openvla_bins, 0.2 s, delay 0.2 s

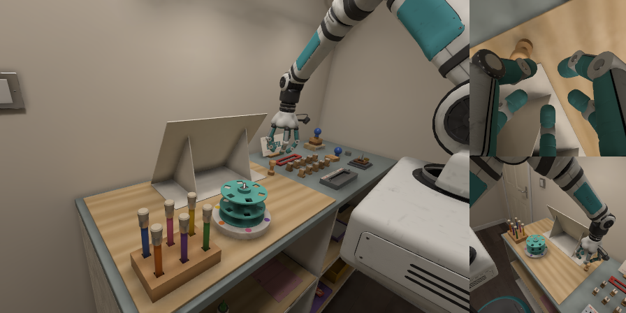R 183 -32 912, -10 94 34, -57 22 -79, 46, tips 0 -31 147, 29 -10 146, 18 25 146, -18 25 146, -30 -10 146. Base. Camera 420, 8 -93 -35

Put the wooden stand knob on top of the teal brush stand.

140 123 155 128 123 126 75 128 128 128 128 128 128 128 128 128 128 128 128 128 128 128 128 128 128
